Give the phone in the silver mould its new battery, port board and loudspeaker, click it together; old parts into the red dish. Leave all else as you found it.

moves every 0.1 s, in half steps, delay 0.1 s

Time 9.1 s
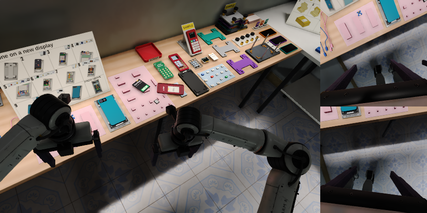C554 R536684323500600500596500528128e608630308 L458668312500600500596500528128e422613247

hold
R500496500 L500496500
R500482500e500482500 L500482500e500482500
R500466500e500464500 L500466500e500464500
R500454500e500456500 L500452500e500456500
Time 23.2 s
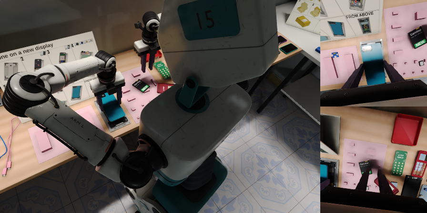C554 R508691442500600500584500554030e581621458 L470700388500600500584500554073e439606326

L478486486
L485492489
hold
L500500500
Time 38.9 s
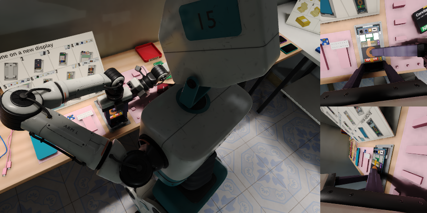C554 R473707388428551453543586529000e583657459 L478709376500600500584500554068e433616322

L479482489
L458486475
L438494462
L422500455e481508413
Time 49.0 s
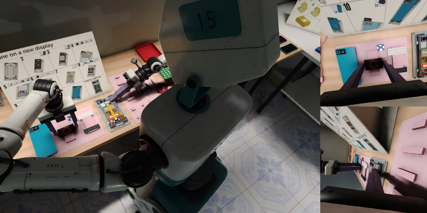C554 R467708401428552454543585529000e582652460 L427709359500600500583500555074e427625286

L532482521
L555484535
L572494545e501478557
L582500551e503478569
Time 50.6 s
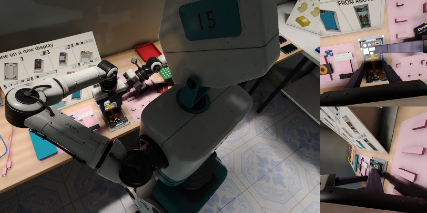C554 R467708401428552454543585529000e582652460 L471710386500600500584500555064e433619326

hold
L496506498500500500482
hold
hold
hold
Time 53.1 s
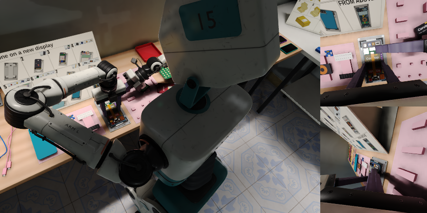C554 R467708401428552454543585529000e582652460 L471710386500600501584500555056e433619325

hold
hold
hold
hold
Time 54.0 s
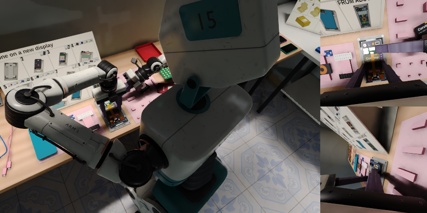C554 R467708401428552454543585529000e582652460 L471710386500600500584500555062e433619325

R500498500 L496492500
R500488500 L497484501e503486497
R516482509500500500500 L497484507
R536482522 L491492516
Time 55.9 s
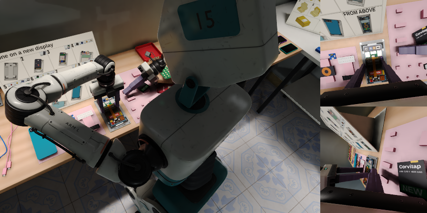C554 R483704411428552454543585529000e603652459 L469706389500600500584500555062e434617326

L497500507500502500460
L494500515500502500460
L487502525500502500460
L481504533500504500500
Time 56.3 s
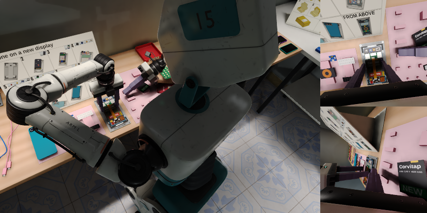C554 R483704411428552454543585529000e603652459 L468706391500600500584500554062e434618327

L481506533500504500464
L485508528502504501500
L491510516
L498512505
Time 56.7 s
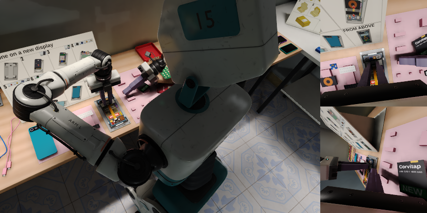C554 R483704411428552454543585529000e603652459 L464708398500600500586500552018e435620331

L500510500
hold
hold
L501504498500500500491
hold
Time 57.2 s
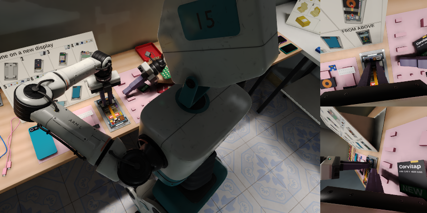C554 R483704411428552454543585529000e603652459 L464709398500600500586500552018e435621331

hold
hold
hold
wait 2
R501498498501500498500 L500500500
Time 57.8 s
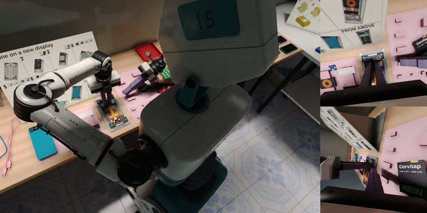C554 R483704411428552454543585529000e603652459 L464709398500600500586500551011e435621331

R502494495503500493500e487474505 L500496500
R503494488509500484500 L500490500
R504496486515500476500 L497482497
R505498485519500471500 L481484487
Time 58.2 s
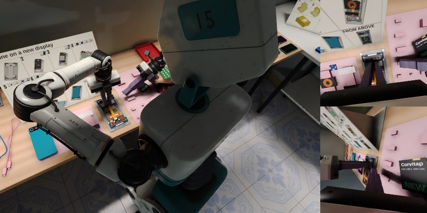C554 R483703409433560457550580533000e600647460 L464708398500600500586500552011e435621331

R505498485520500469500 L463490479500498500500e490490469
R505500485521500468500 L443494466
R506500485521500468500 L427498457498496499500
R505500483521500468500 L422504455
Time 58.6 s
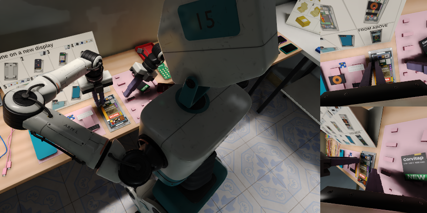C554 R484703406449580468566560544000e587637461 L454705392500600500585500553011e433619324

R505500483521500468500 L427510457500496500500
R505500483521502468500 L446518468
R505500483521502468500 L468526479
R505500483521500468500e413454460 L484524491
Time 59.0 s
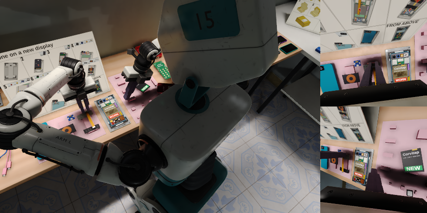C554 R486703402471594482579535551000e569627457 L441708384501600500584499555011e428622312

R505500483518500469500 L496516498
R506500485517500470500 L499508502
R506500485516500474500 L500506500
R504502486513500481500 L500504500
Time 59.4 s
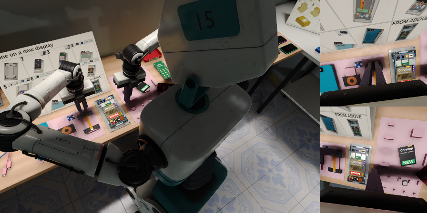C554 R487703399493600495584508554000e551619448 L440711383500600500584500555011e428624312

R503502488507500490500
R502500495
hold
hold
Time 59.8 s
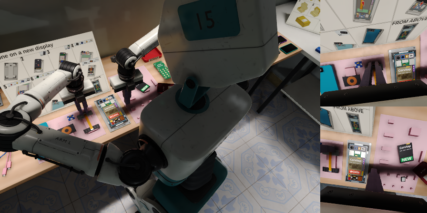C554 R488703397500600500584500554000e544617443 L440711383500600500584500555011e428624312

hold
L500500500
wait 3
R500500500500500500540 L500500500500500500507
R500500500500500500540
R500500500500500500540
R500500500500500500540
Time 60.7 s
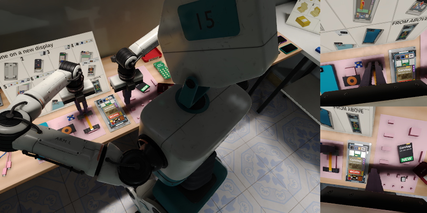C554 R488703397500600500584500554006e544617443 L440711383500600500584500555015e428624312

R500500500500500500537
hold
hold
hold
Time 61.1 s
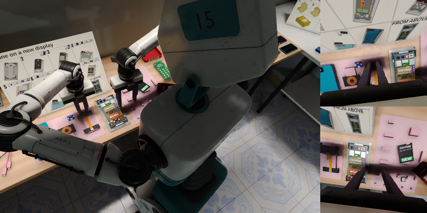C554 R488703397500600500584500554064e544617443 L440711383500600500584500555018e428624312

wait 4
R497500497 L500494500
R488502493 L500486500
R477504483 L499478497
R459506473 L494470489
R446508463 L484466471
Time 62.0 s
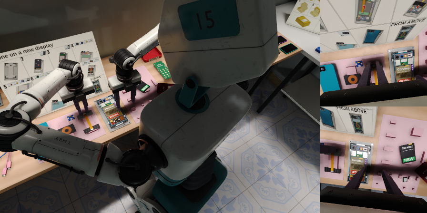C554 R485703395500600500584500554064e542618441 L439709383500600500584500555018e428623311

R441512461 L471466452
R447514466 L461470435
R465516476 L458476427
R481512487 L458482427e503500423
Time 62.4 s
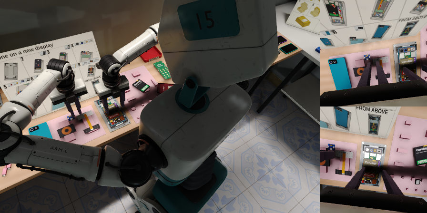C554 R473706387501600500584500554064e531622433 L434701374500600500584500555018e427622299

R493506497 L461486435
L470490450
L480494465
L489496480
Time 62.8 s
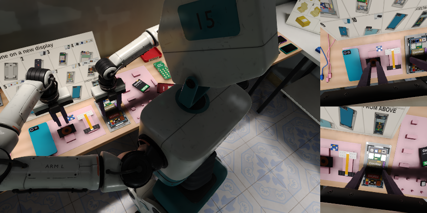C554 R471707386500600500584500554064e529623431 L426698360500600501584499555018e428623285

hold
L498500499
hold
hold
R502506501
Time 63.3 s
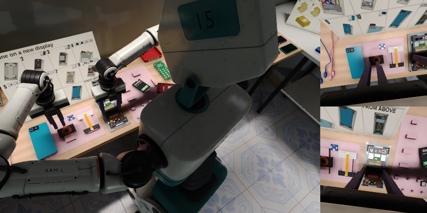C554 R471707386500600500584500554064e529623431 L424698357500600500584500555018e428623282

R502510501
R502512501
R502510501
R500506500
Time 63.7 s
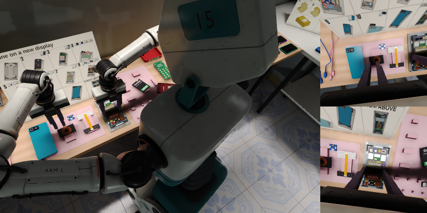C554 R471709386500600500584500554064e529624431 L424698357500600500584500555018e428623282

hold
hold
R500500500500498500486
hold
hold
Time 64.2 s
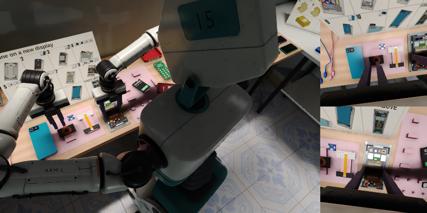C554 R471710386500600500584500555064e529624431 L424698357500600500584500555018e428623282

hold
hold
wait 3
R500498500
R500494500
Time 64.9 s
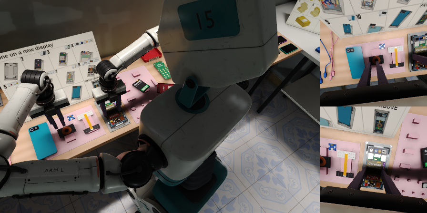C554 R471710386500600500584500555056e529624431 L424698357500600500584500555018e428623282

R500486500
R501480503
R505470513
R509462528
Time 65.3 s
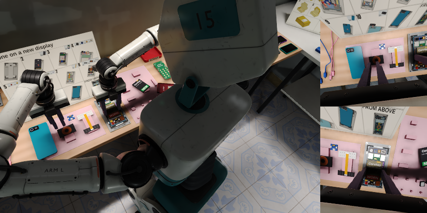C554 R471706387500600500584500555056e529623431 L424698357500600500584500555018e428623282

R516464557
R525476583e551484544
R530488596
R531496599
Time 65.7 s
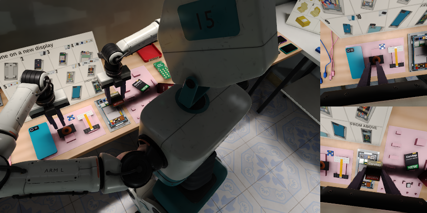C554 R476700401500600500584501555056e537619438 L424698357500600500584500555018e428623282

R533500600
R532500601
R532500601
R530500601e553502528
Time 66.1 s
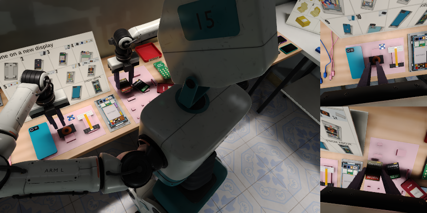C554 R483700423500600499584501555056e551620448 L424698357500600500584500555018e428623282

R530500601
R531498599
R533500600
R530500601
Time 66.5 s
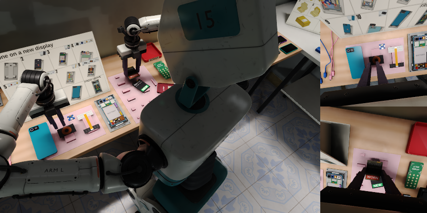C554 R490700444500600499584501555056e562622454 L424698357500600500584500555018e428623282

R530500601
R531500599
R531500599
R531500599e515506505
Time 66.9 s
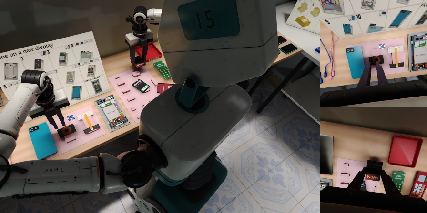C554 R496700466500600499584501555056e570625457 L424698357500600500584500555018e428623282

R532500601e510504502
R531502599
R528508591
R523514578
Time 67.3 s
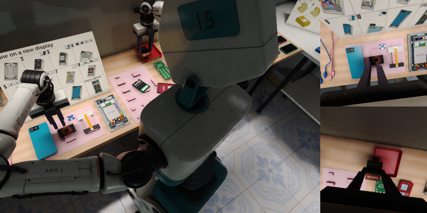C554 R503700488500600499584501555056e572627458 L424698357500600500584500555018e428623282

R514516552
R508518527
R502512510
R501504503
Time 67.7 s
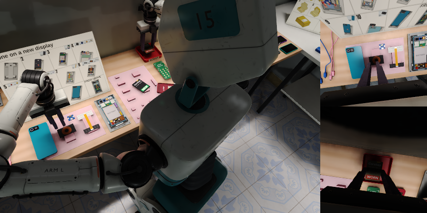C554 R506704498500600499584500555056e570631458 L424698357500600500584500555018e428623282

hold
hold
R500506500
R501512498
R503520499
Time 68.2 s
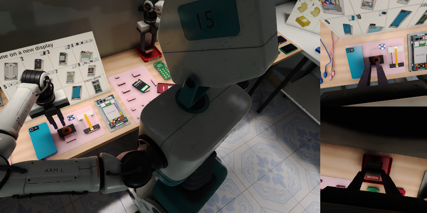C554 R506704498500600500584500555056e570631458 L424698357500600500584500555018e428623282

R502524501
R500528500
R500530500
R500524500
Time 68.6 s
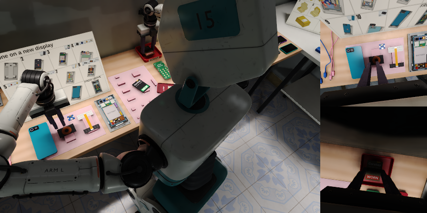C554 R507709498500600500584500555056e570634459 L424698357500600500584500555018e428623282

R500516500
R500508500
hold
hold
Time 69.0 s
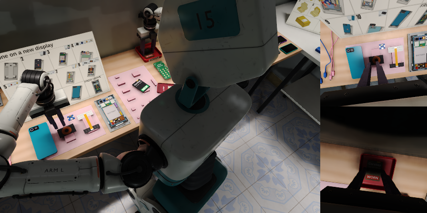C554 R507713498500600500584500555056e570635459 L424698357500600500584500555018e428623282

R500502500502500501510
R500502500502500501506
R500502500500500500500
hold
hold
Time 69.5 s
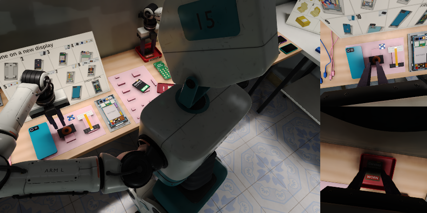C554 R507713498500600500584500555056e570635459 L424698357500600500584500555018e428623282

hold
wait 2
R500498500
R500492500
R500484500
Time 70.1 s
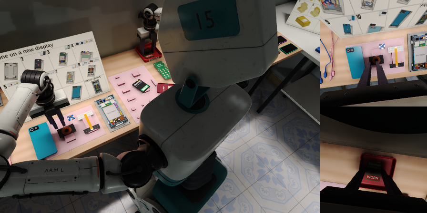C554 R507713498500600500584500555062e570635459 L424698357500600500584500555018e428623282

R500474500
R500476500
R500488500
hold
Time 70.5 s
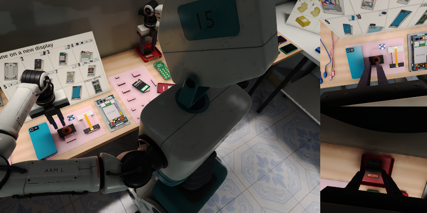C554 R507709498500600500584500555062e571633459 L424698357500600500584500555018e428623282

hold
R498480490500502500465
R493460475500506500500
R488458449500516500500
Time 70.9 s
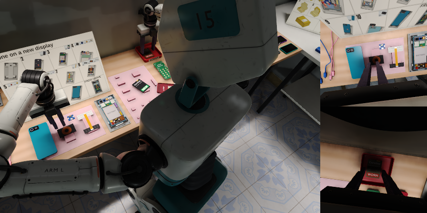C554 R507707497500600500584500554062e571632459 L424698357500600500584500555018e428623282

R483470425500528500500e516468498
R481484413500534500500
R480494406498536499500
R478500405498538499500
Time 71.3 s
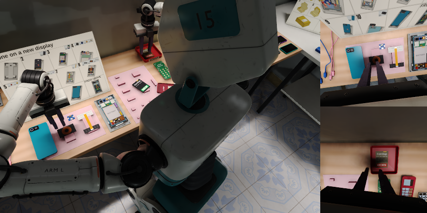C554 R503700483500600501592500538027e574626458 L424698357500600500584500555018e428623282

R477500407497538501500
R478500405497536501500
R478500405498536499500
R477500407498536499500e473478488
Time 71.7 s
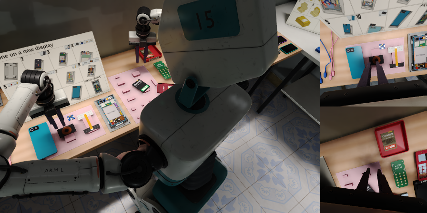C554 R498700462500600501599500512027e573623457 L424698357500600500584500555018e428623282

R477500407497536501500
R480500406499538502500
R478500405500538500500
R477500407498536499500
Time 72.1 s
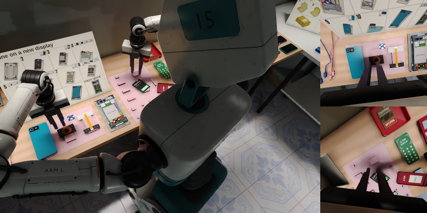C554 R494700441500600501599500484027e566619455 L424698357500600500584500555018e428623282

R477500407497536501500
R477500407499536502500
R477498407500536500500e447480466
R478500405498536499500e447478461
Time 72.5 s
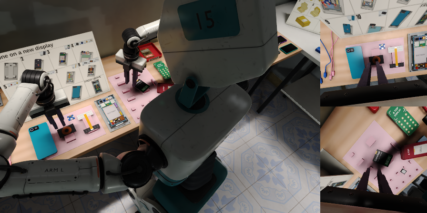C554 R489700421500600501591501458027e556616450 L424698357500600500584500555018e428623282

R480500406498538499500
R479500408499538502500
R477500407499536502500
R478502405497536501500
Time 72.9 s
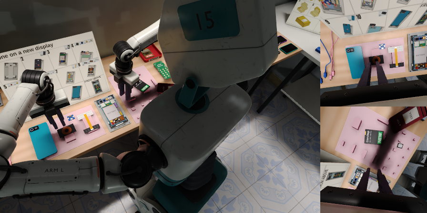C554 R484700401500600501576500434027e544612440 L424698357500600500584500555018e428623282

R478508410498536499500
R481520419500526500500
R484530432499516502500
R491532457499508502500
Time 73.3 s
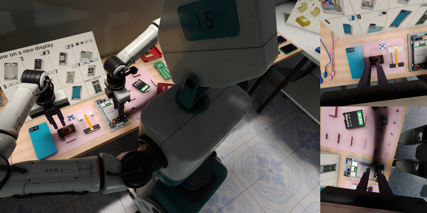C554 R479702381501600501558500418027e532611428 L424698357500600500584500555018e428623282

R495526482
R497514497
R500504500
hold
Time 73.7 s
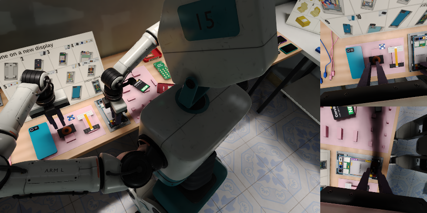C554 R478708375500600500554500416027e528614424 L424698357500600500584500555018e428623282

hold
R501506503
R501510503
R502510501
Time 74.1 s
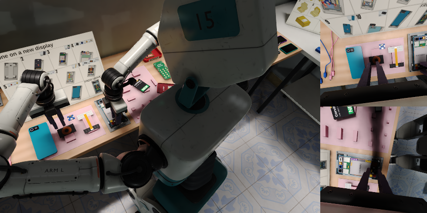C554 R478708375500600500555500416027e528614425 L424698357500600500584500555018e428623282

R500508500
R500506500
R500504500
hold
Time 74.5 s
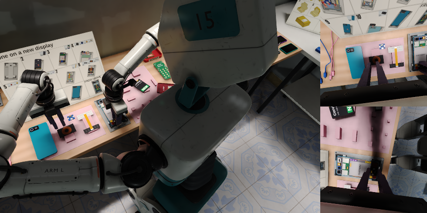C554 R478710375500600500555500416027e528615425 L424698357500600500584500555018e428623282

hold
R500502500500500500492
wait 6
R500500500
R500496500
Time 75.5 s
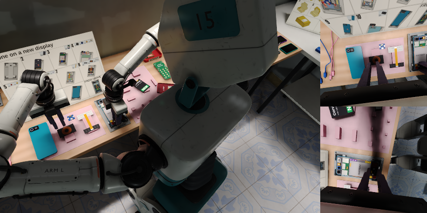C554 R478710375500600500555500416024e528615425 L424698357500600500584500555018e428623282

R500488500
R501480503
R503468512
R509460528
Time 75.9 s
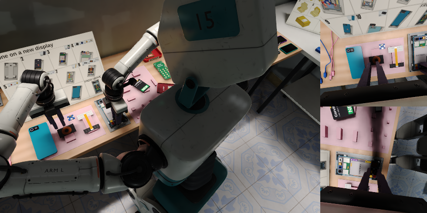C554 R478707376500600500555500416024e528613425 L424698357500600500584500555018e428623282

R521466557e542478538
R529476583e555484553
R532488597e564492559
R535496600
